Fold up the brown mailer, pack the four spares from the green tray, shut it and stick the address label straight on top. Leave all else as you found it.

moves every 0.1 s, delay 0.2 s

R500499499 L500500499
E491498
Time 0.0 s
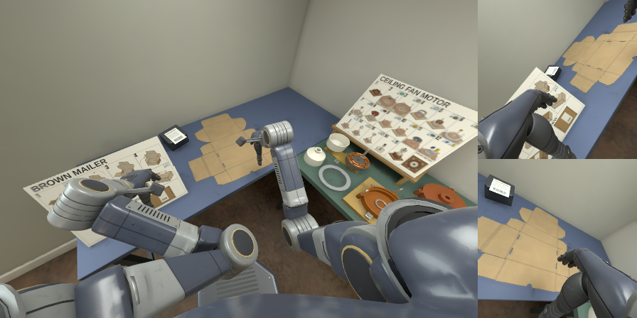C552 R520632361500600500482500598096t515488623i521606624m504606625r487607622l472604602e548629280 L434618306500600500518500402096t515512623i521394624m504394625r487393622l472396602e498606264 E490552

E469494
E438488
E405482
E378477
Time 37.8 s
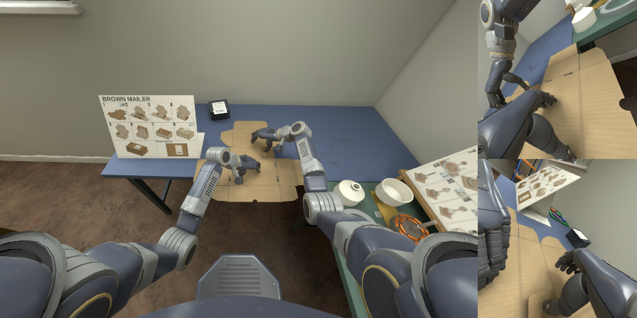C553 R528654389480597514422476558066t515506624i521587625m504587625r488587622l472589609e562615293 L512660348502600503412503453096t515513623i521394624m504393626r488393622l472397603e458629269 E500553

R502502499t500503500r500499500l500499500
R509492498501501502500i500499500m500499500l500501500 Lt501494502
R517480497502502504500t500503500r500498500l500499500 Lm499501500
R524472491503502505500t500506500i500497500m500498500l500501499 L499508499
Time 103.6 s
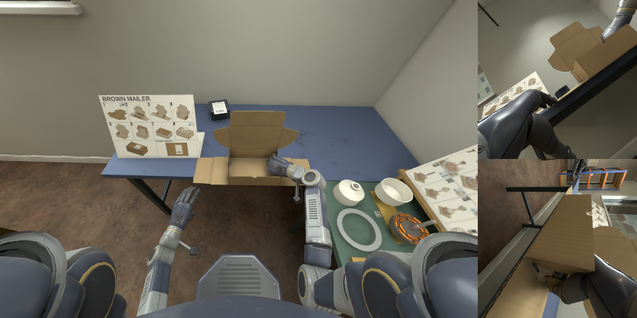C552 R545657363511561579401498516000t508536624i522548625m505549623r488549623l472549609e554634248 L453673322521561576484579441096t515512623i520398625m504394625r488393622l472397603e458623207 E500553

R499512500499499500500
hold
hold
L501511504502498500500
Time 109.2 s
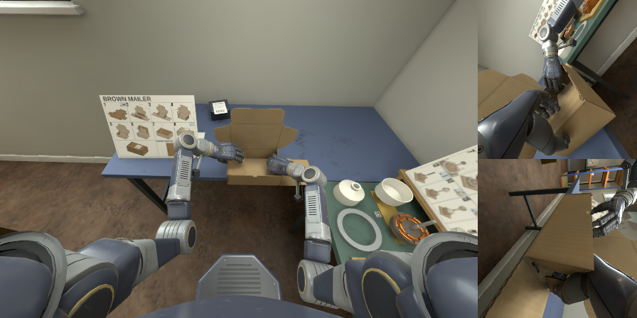C552 R545658363511565575401499516000t507536624i522547625m505549623r488549623l472549609e554634250 L495646359526591532404525507050t516485624i521420625m504418625r488421622l472419610e457627276 E500553

L501504500
L501506500502499502500t500499500i500501500
L501509500504498504500t500499500i501500500m500504500l500501500
L500512500506498505500m500505500
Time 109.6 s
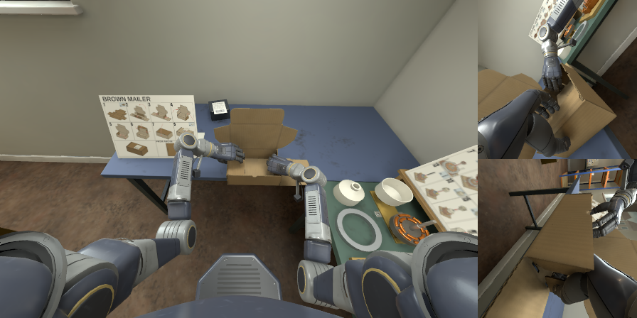C552 R545658363511565575401499516000t507536624i522547625m505549623r488549623l472549609e554634250 L495647359527591532404526507055t515488624i520418625m504417625r488421622l472419610e457627276 E500553

L499515501508497505500m500505500r500503500l500503500
L498518501509497505500m500505500
L498517501508497505500t500492500i500505501m500501500
L498514501506498504500
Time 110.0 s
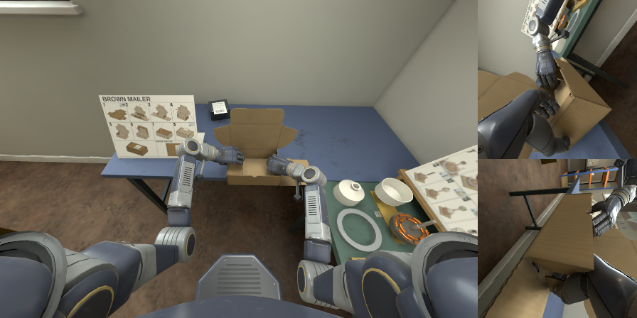C552 R545658363511565575401499516000t507536624i522547625m505549623r488549623l472549609e554634250 L495651359519589542402518506052t515487624i521418625m504422625r488423622l472421610e457629272 E500553

L498511501505499503500t500492500i500506500m500500499r500502500l500502500
L499507501503499502500t500493499i500506499m500502499r500504500l500504500
Lt501493499i500506499m500504500
Lt501492499i500505500r500503500
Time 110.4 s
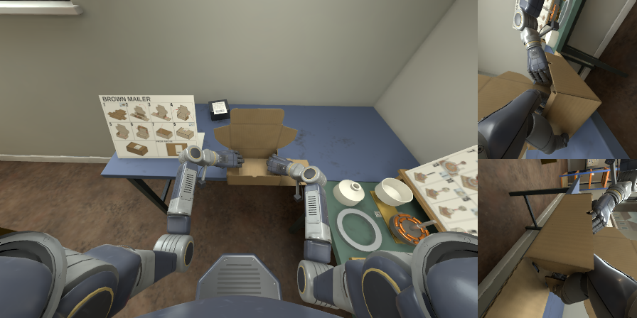C552 R545658363511565575401499516000t507536624i522547625m505549623r488549623l472549609e554634250 L494655360514586550401513506043t515481624i521422625m504423625r488425622l472423610e456631267 E500553

Lt501491499i500506500m500503500l500502500
L500502500t502489498i500507499m500503499r500502500l500502500
Lt502487498i499507499m500503499r500502500l500503500
L500502500t502486497i499507499m500503500r500502500
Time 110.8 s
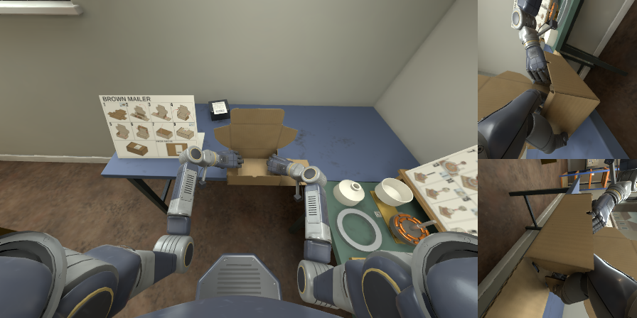C552 R545658363511565575401499516000t507536624i522547625m505549623r488549623l472549609e554634250 L494656360513586550401512505037t515479624i521425625m504427625r488429622l472427610e456631266 E500553

L500502500500501499500t502485497i499508499m500503500r500502500
L499502500500501498500t503484497i500509499m500503500r500502500l501502500
L499501500500502498500t503484496m500503499r500502500
L499501500500502498500t503483496i500509498m500504499r500502500l500503500
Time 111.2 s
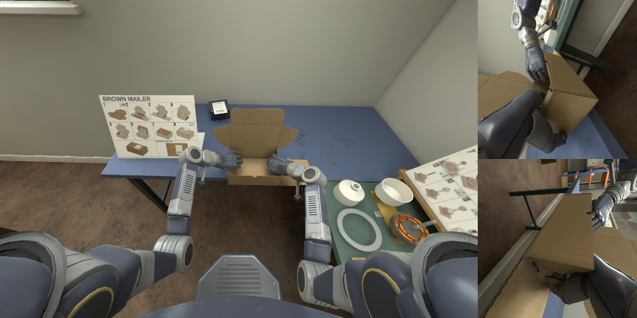C552 R545658363511565575401499516000t507536624i522547625m505549623r488549623l472549609e554634250 L493656360514586550401513506031t514475623i521428625m504430624r488431622l472429610e456631266 E500553

L500501500500502498500t503483496i499510498m500504500r500503500
L500501500500502498500t503483496i499510498m500504500
L500501500500502498500t503482495i499509498m500504500r500502500l500502500
L500501500500501497500t503480494i500509498m500504499r500502500l500503500
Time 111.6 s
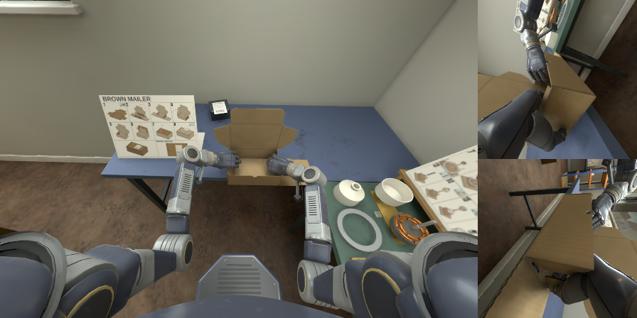C552 R545658363511565575401499516000t507536624i522547625m505549623r488549623l472549609e554634249 L492656360517585549401515508022t515471623i521433625m504434624r488434622l472432610e456630267 E500553

L500501499500502497500t503480494i500509498m500504499r500503500l500503500
L500501499t503480493i500510497m500505498r500503500l500503500
L501500500500502498500t504480493i500509497m500505499r500503500l501503500
L501500499500502498500t504479492i499509497m500505499r500503500l501503500
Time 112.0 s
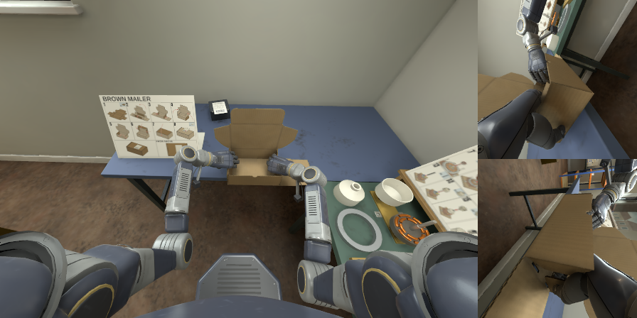C552 R545658363511565575401499516000t507536624i522547625m505549623r488549623l472549609e554634249 L491656360521585549402518511012t515465622i521439624m504438624r488437622l472435610e455630267 E500553

L501500499500502498500t504479492i499509497
L501500499500502498500t504478491i499510497m500505498r500502500l500502500
Lt504477491i500511497m500506498r500503499l500502499
Lt505477490i500512496m500507498r500506498l500503499
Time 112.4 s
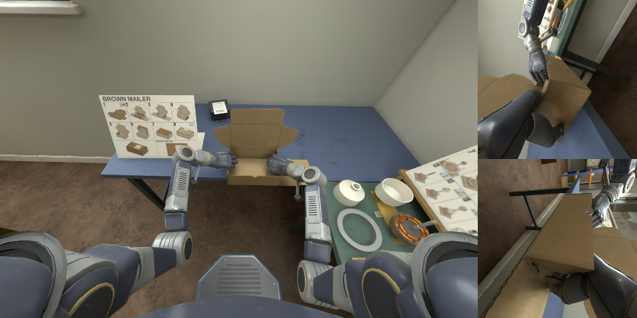C552 R545658363511565575401499516000t507536624i522547625m505549623r488549623l472549609e554634249 L490657360524584548403520513005t515462622i520441624m504441624r488440622l473438610e455630268 E500553

L502500499500500499500t505475489i500513496m500507498
Lt505474488i499513495
Lt505473487m501507497
Lt505472486i499513494r501505498
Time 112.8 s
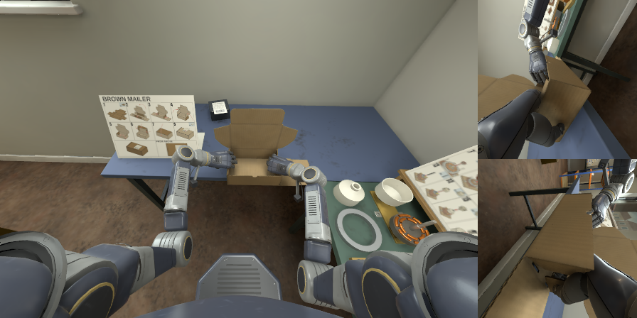C552 R545658363511565575401499516000t507536624i522547625m505549623r488549623l472549609e554634249 L490657360524584548403520514004t515462622i521443624m504442624r487442622l472439609e455630269 E500553

L502503500t506471485
L501506500
L501511500t506470485i500514494m500508496
L501515501t504479491i500510496m500506498r500504499
L500518501t501494498i500503499m500502499r500501500l500501500
L500520501t500501500i499499500m500499500r500499500l500499500
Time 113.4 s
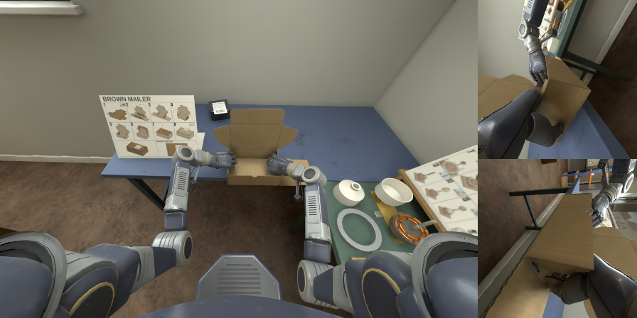C552 R545658363511565575401499516000t507536624i522547625m505549623r488549623l472549609e554634250 L490657361525584549403520514003t515461622i521443624m505442624r488442622l472439609e455630269 E500553

L500522501t500501500i499499500m500499500r500499500
L500523501m500499500l500499500
L499522501
L499523501t502505502i501496501m500502501r500506500l500505500
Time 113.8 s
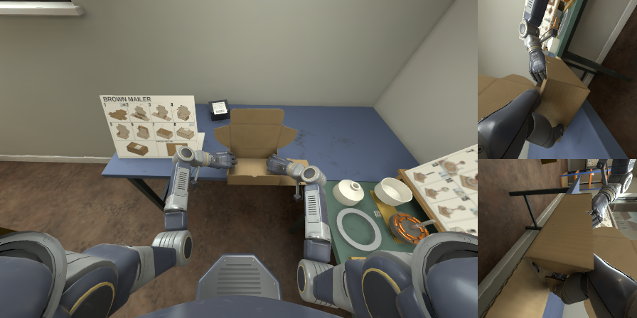C552 R545658364511565575401499516000t507536624i522547625m505549623r488549623l472549609e554634251 L490658361525584548403521514007t513464622i521442624m504441624r487441622l472438609e455630270 E500553

L499523501
L499524501m500503501r500501499
L498526501m500504501l501499500
L498528501i500499500m500504500
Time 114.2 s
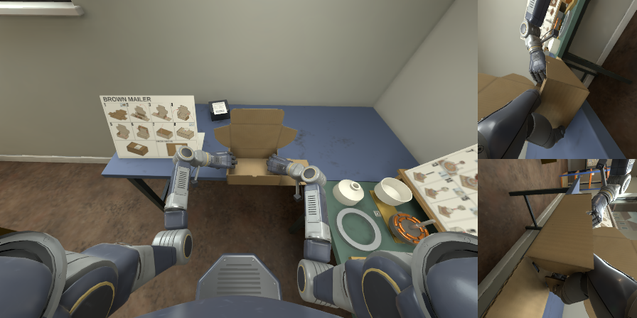C552 R545658364511565575401499516000t507536624i522547625m505549623r488549623l472549609e554634251 L490658362526584547404523514012t514468624i521439625m504442625r487443623l472440610e455630271 E500553

L498529501t500499500m499500500l501502499
L498530501t501484495i499507498m500504497r501502500l500502499
R500502503499500500500 L500502503500500500500t503470488i499515495m500507496r501503499l500502499
Lt505464482i499519493m501510495r501504498l501502499
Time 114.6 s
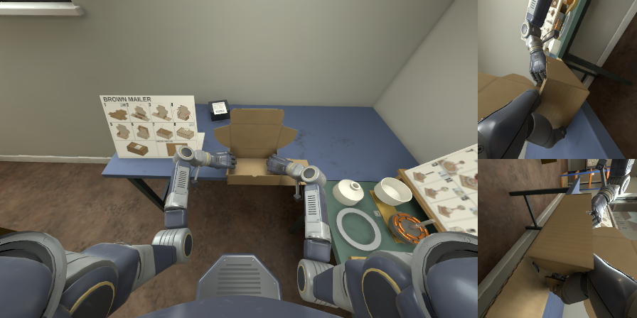C552 R545658364511565575401499516000t507536624i522547625m505549623r488549623l472549609e554634251 L490658362527585546404523514013t515469624i521437625m504444626r487442621l473440610e455629272 E500553

Li499512495m501510495r500505498
Lt505465482i499513495m501510495r500503499
Lm500511495l500502500
R499504501 Li500513494r501504498
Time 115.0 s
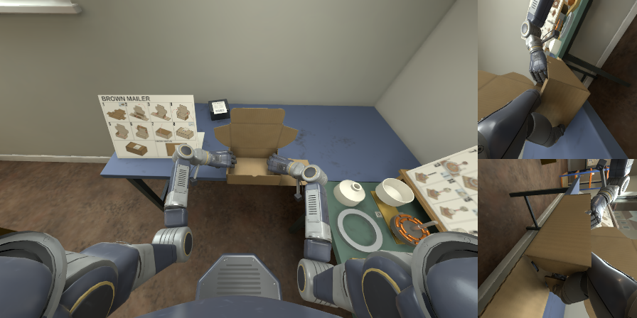C553 R545657363511566574401499516000t507536624i522547625m505549623r488549623l472549609e554634249 L490658360527586544404523513004t515464623i521445623m504445625r488443621l472440609e455629270 E500553

R499505501499500501500
R499506501497500501500 Ll501503499
R498507501495500502500l500499499
R498509501494499502500 L500503500
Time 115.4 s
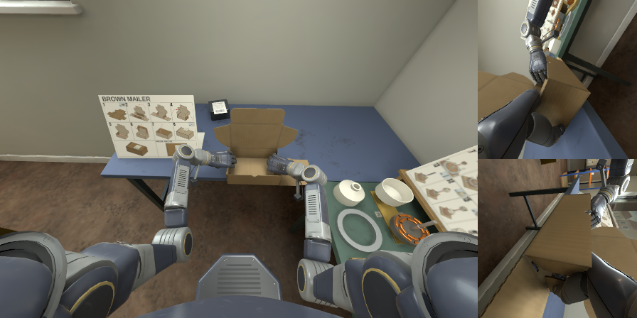C553 R545658363511567574401499516000t507536624i522547625m505549623r488549623l473549609e554634250 L490658361527586544404523514004t515464623i521445623m503445625r488443621l472440609e455629271 E500553

R498510501495499502500 L500504500
R499510501496500501500 L499506499503500500500t503476490i500508496m501507496r500502499l500501500
L499508499504500500500t501494498i500502499m500502499r500501500
R499511501 L499510500504500500500t500501500i500499500m500499500r500499500l500499500
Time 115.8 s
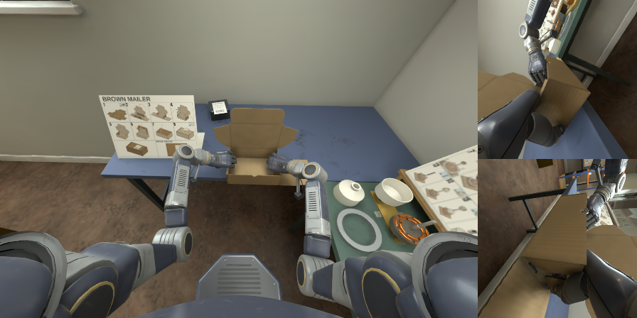C552 R544658364509571570401497516000t507536624i522548625m505549623r488549622l472549609e554634253 L490658361527586544404523514004t515464623i521445623m503445625r488443621l472441609e455629271 E500553

Rl499500500 L498512499504500501500t500502500i500498500m500498500r500498500l500498500
L498515499505500501500t499502500i500498500m500497500r500497500l500497500
L498519499
L498523499t500492499i500499501m501504499r500505500l500505500
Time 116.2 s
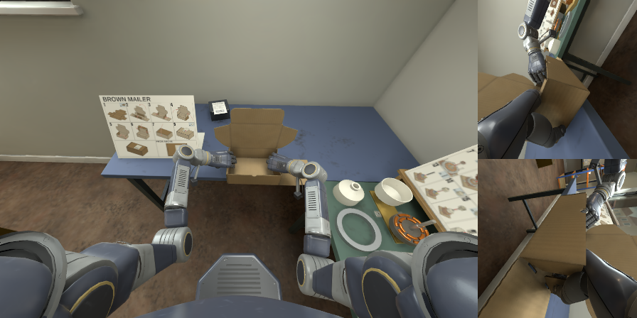C552 R544658364509571570401497517000t507536624i522548625m505549623r488549622l472549609e554634254 L490658362527585546404522514008t515466624i521443623m503443626r488442621l472439609e455629271 E500553

L498525499t502477492i499506498m501508497
Lt505466484i499514495m501512495
L498526499t505465482i499514494r500505498l501504499
R498511501497499500500 Lt505465482i500513495m501511495r501506497l501505499
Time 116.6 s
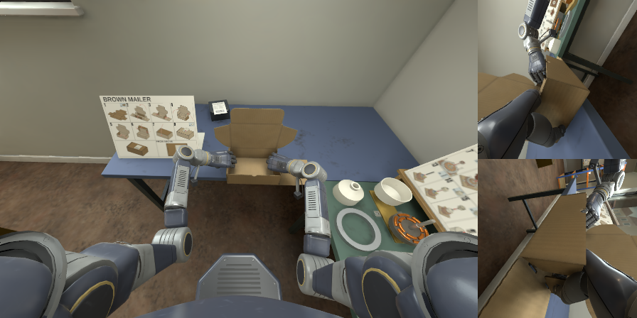C552 R544658365509571570401497517000t507536624i522548625m505549623r488549622l472550609e554634254 L490658363527584547404523514006t515465624i521442624m504444625r488443622l472440610e454629272 E500553

hold
Lr501505498
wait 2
Lt505468484i498511495m500510495
L498527499t504474489i498507497m500508496r500504499
L498528499t503478491i499505498m500507497r500503499
L498529499t502481493i500504499m500506497
L498532499t502483494i500503499l501504499
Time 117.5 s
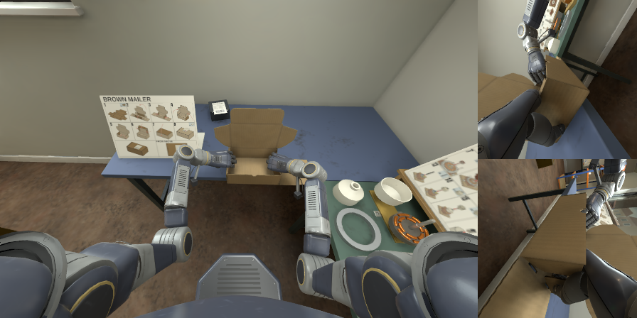C552 R544658365509571570401497516000t507536624i522548625m505549623r488549622l472550609e554634255 L490658363526584547404522514004t515464623i520444623m504444625r488443622l472441610e454629273 E500553

L498534499t502485495i500502499m500505498
R499502503499500500500 L499503503499500500500t502486495
hold
R499503503
R500503501500500500500 L499503500i500501500m501504498r500502499l500503499
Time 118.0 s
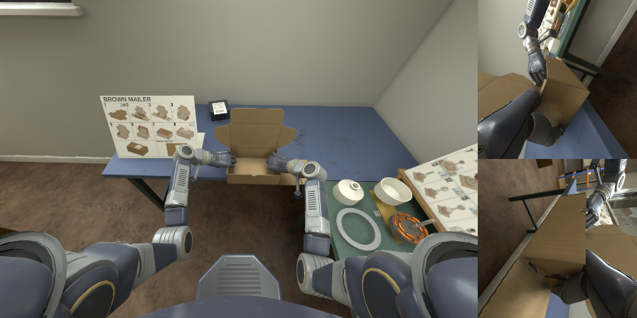C552 R544658365509571570401497516000t507536624i522548625m505549623r488549622l472550609e554634255 L490658362526586543403522514005t514464624i521443623m504444626r488443622l471441610e454629274 E500553

R500503501
Lt501486495
hold
R495503500 L495503500t501477491i500507498m500507497
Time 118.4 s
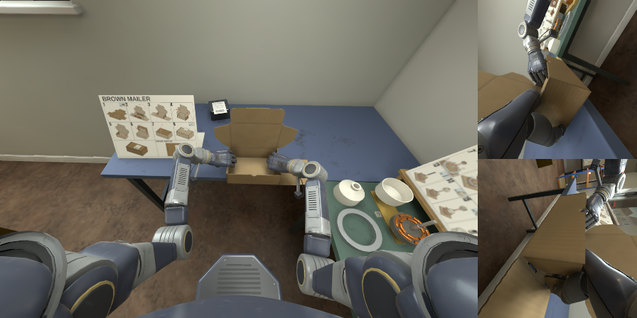C552 R545657364509571570401497517000t507536624i522548625m505549623r488549622l472550609e554633253 L490658362526586544404522514005t515464624i521443624m504444625r488443622l472441610e454628272 E500553

R488503500t511536482 L488503499t503470486i499511496m500509496r501504499
R479503499 L478503499t503470486
R471503497499500500500 L470503498502500498500t503469485i499511495m500511495r501505498l500504499
R467502496 L466503498r500505498
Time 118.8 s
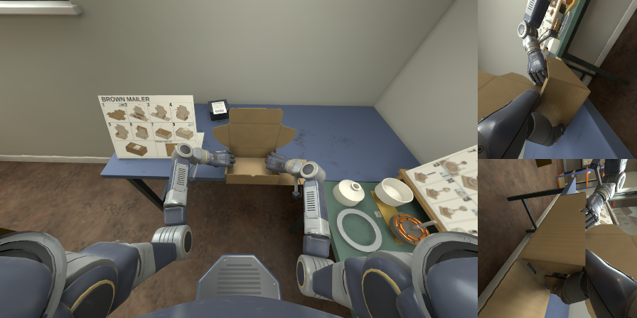C553 R541657364509571570402496517000t507536624i522548625m505549623r488549622l472550609e554634252 L487658362526586544403522514004t515463623i521444624m504444625r488443622l472441610e453629272 E500553

R466502496t511535483r500496498 L465503498502500499500i500512495
R467502496500500499500 L466503499
R467503496 L466503499502500498500
R467503496499500500500 L466503499502500498500
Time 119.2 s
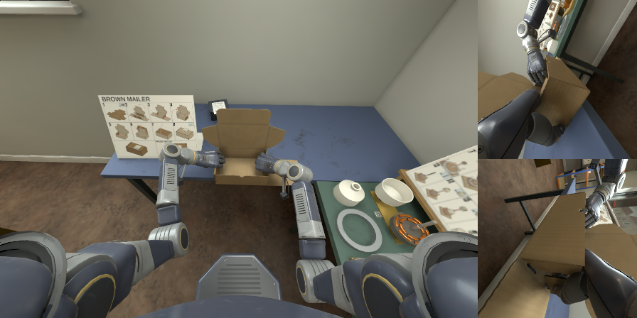C553 R529657363510571570402497518000t507537624i522548625m505549623r487549622l472550609e554634250 L475658361526586544404521515003t515463623i521444624m503445625r487443622l471441610e451628272 E500553

R467502497499501500500 L466503499502500499500
R470502497 L470503499502500499500
R475502497 L475503499t502470486
R483502498 L483503499
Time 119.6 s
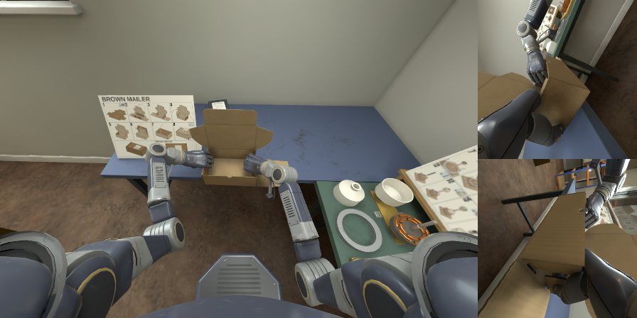C553 R518657362511571569402497519000t507537624i522548625m505549623r487549622l472550609e553634250 L464658361527586544404522516003t515463623i521444624m503445626r487443622l472441610e448627275 E500553

hold
hold
Rt509533485i497482491r501495498
Rt504517495i498491497m500498499r501498499 L497505499t501473488i499510496m502510496
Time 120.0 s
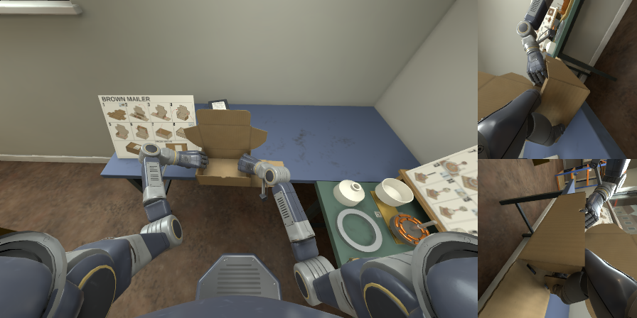C553 R512657361512571570402497520000t507537624i522548625m505549623r487549622l472550609e553634251 L458658360527586544404522517003t515463623i521444624m503445626r487443622l471441610e446627276 E500553

Rt500499500i501500500m500501500r500501500l500501500 L498507499503499498500t500476490i499508497m502509496
Rt500498500i501501500m500502500r500502500l500502500 L499510499504499499500t500478491r501504498
R498502499t501498500i501504501m500503500r500503500 L500513498505499499500t500479491i500507497m500508496
R499499496499498500500t501498500i500506501m500504500r500504500l500504500 L500515498t503479492i500506498r500503499l501504499
R500494493498496500500t502500500i500503500m500502501 L501516498t503480492m500507497
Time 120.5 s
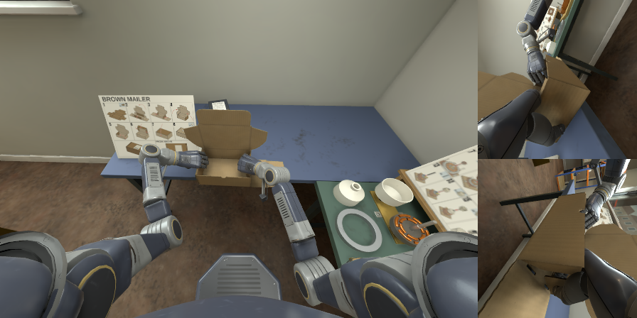C553 R512657361511571569402497519000t506534624i522549625m505550623r487550622l472550609e553634251 L458658360527585545404522517004t515463624i520444624m504444626r487443622l471441610e446627276 E500553

R503486488497494501500t504492500i500515501m500511501r500516501l499515500 L501517498503499500500t503480493i500505498
R506479483495493503500t506497500i499506499m500506501r500508499l500508500
R509474484492496507500t505491500i499513499m499513501r500514499l500514500 L501516498
R512471488489500510500t504486500i499515499m499515501r501511499l501516500
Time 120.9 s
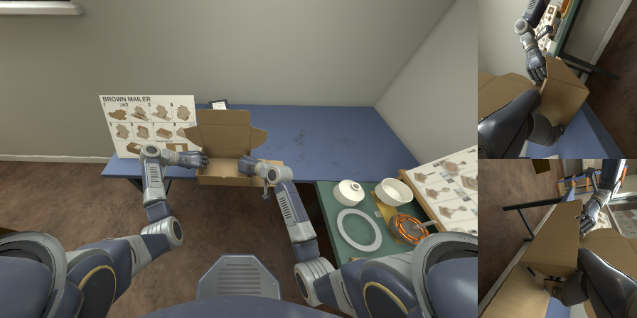C552 R512655358507573568401497514009t508531624i522556626m505555624r487556623l472557609e553634251 L458658361527585546404522516004t515464623i520444624m504444626r487443622l472441610e446627276 E500553

R515469490487503512500t502479500i500523500m499521501r501517500l498522501 Lt502481493
R516470490487505513500t501475500i500526500m500524500r501521501l500524498
R518476488488506514500t501474499i500526500m500527500r500528500l500520496 Li500505498
R521485484490508513500t501480499i500522499m500525500r500522500l502514495 Lt502486495i500503499m501505498r501503499l501503499
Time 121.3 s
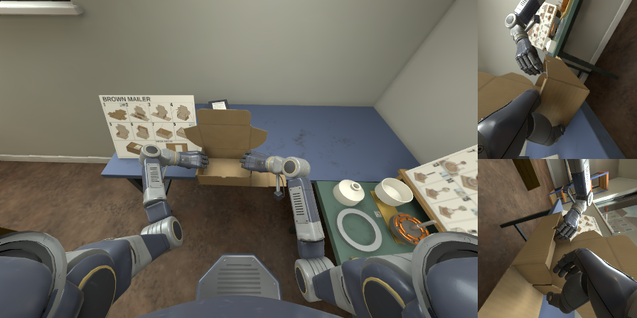C552 R516644352496581559402487512036t514520624i521572625m504571625r487571622l472574609e553634253 L458658361526585546404522516004t515464624i521444624m504444626r487443622l472441610e446627276 E500553

R525498478492511512500t501488498r500514499l501512494 Lt501495499i500501500m500502500r500501500l500501500
R529509472494513512500r500508499 Lt500501500i500499500m500499500r500499500l500499500
R530514469496514512500r500505499 L501516498t500502500i500498500m500498500r500498500l500498500
R530515470496515511500l499502499
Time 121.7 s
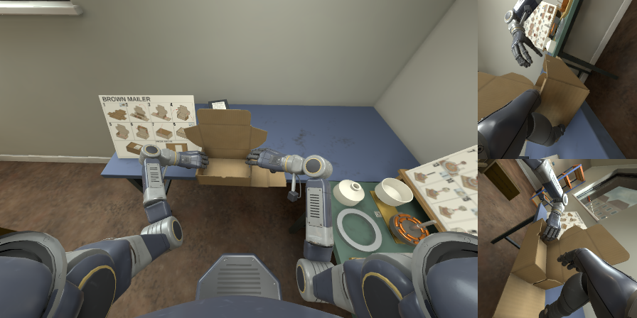C552 R526636343484588546409469528096t515489623i521605624m504605626r488602622l472600605e554634249 L458658361526585546404522516005t515464624i521444624m504444626r487443622l472441610e446627276 E500553

R529514470495515511500
R527513472496513510500 L500516497
R516509483497508506500
R505503495e489498497
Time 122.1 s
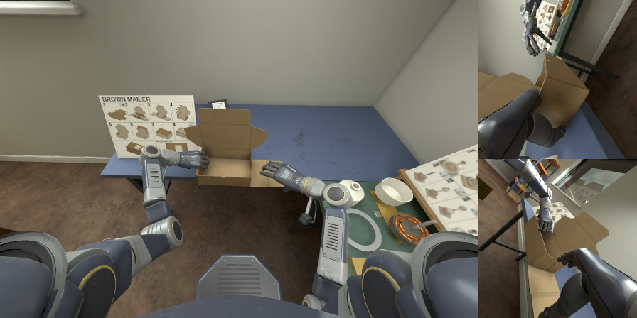C552 R539642329478587544425456549096t515488623i521604625m504607626r488606621l472604602e551632228 L458659361527585546404522515009t515467624i521442624m504442626r487441622l472439610e446627276 E500553

Re488500506 L500516498504501500500
Re489501506
Re491501505
Re490500505
